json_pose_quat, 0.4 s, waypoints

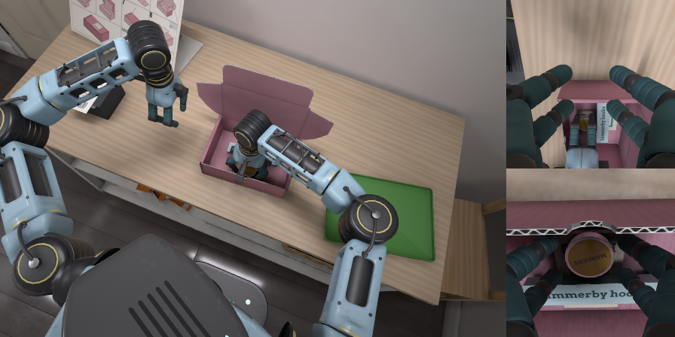R 468 39 37, 0 0 -100, -7 100 0, 50, tips 19 -35 131, 19 31 131, -19 34 131, -19 -36 131. L 468 251 188, 0 -1 -100, 100 7 0, 31, tips 18 24 131, 19 -24 131, -19 -24 131, -19 24 131. Base. Camera 137 -57 862, 37 9 -92, 37 -93 6
{"right": {"position": [0.468, 0.039, 0.037], "rotation": [0.002, -0.035, 0.999, 0.000], "gripper": 0.050, "thumb": [0.019, -0.035, 0.131], "index": [0.019, 0.031, 0.131], "middle": [-0.019, 0.034, 0.131], "ring": [-0.019, -0.036, 0.131]}, "left": {"position": [0.468, 0.251, 0.188], "rotation": [0.001, 0.682, 0.731, -0.004], "gripper": 0.031, "thumb": [0.018, 0.024, 0.131], "index": [0.019, -0.024, 0.131], "middle": [-0.019, -0.024, 0.131], "ring": [-0.019, 0.024, 0.131]}, "base": [0.000, 0.000, 0.000]}

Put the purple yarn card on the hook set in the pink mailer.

{"right": {"position": [0.471, 0.014, 0.112], "rotation": [0.000, 0.015, 1.000, 0.003], "gripper": 0.049, "thumb": [0.019, -0.033, 0.131], "index": [0.019, 0.032, 0.131], "middle": [-0.019, 0.032, 0.131], "ring": [-0.019, -0.032, 0.131]}, "left": {"rotation": [0.001, 0.682, 0.731, -0.003]}}
